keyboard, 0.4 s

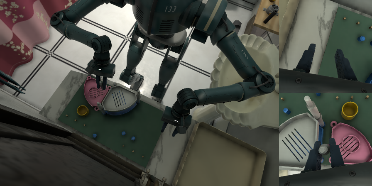R -153 732 304, -11 86 -50, -98 0 22, 16. L 155 744 97, -17 88 -44, -93 0 37, 40. Base. Camera 899, 3 94 35, 100 -3 0

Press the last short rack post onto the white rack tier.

R> d46 r2 w26 x16
